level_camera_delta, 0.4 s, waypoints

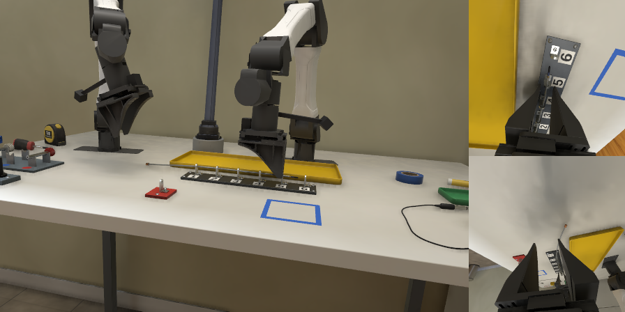R -271 118 795, 34 94 -7, 25 -1 97, 40. L 111 177 712, -1 100 -1, -21 -1 -98, 23. Camera 210, 1 20 98, 100 -5 0

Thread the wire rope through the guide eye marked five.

R501500501499500500500 L514502498501497500500
